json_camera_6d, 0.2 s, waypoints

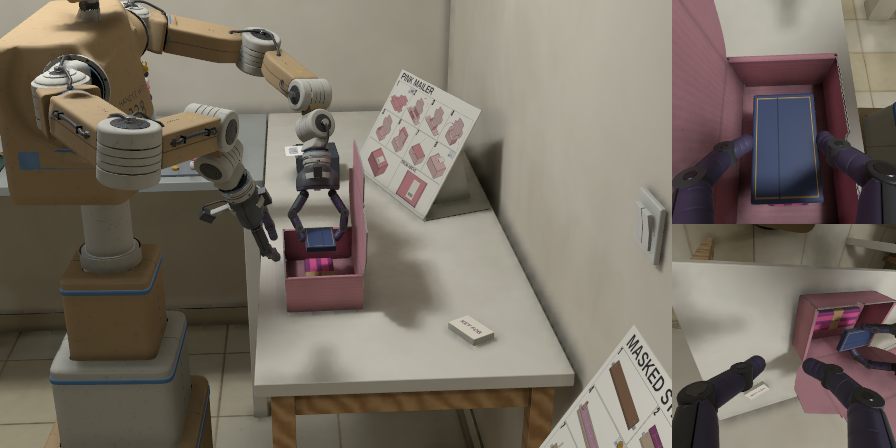R -114 37 1760, 34 63 70, -12 -71 70, 34, tips 0 -26 146, 0 25 147. L -33 24 2030, 5 99 -15, -100 4 -7, 56, tips 0 37 146, 0 -35 146. Base. Camera 960, -1 -91 -41
{"right": {"position": [-0.114, 0.037, 1.760], "rotation": [-0.933, 0.323, 0.162, -0.123, -0.705, 0.698], "gripper": 0.034, "thumb": [0.000, -0.026, 0.146], "index": [0.000, 0.025, 0.147]}, "left": {"position": [-0.033, 0.024, 2.030], "rotation": [0.062, -0.157, -0.986, -0.997, 0.040, -0.069], "gripper": 0.056, "thumb": [0.000, 0.037, 0.146], "index": [0.000, -0.035, 0.146]}, "base": [0.000, 0.000, 0.000]}

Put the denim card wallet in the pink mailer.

{"right": {"position": [-0.114, 0.037, 1.760], "rotation": [-0.933, 0.323, 0.162, -0.123, -0.705, 0.699], "gripper": 0.035, "thumb": [0.000, -0.025, 0.146], "index": [0.000, 0.025, 0.146]}, "left": {"position": [-0.033, 0.046, 2.041], "rotation": [0.061, -0.157, -0.986, -0.997, 0.040, -0.068], "gripper": 0.041, "thumb": [0.000, 0.011, 0.139], "index": [0.000, 0.003, 0.133]}, "base": [0.000, 0.000, 0.000]}
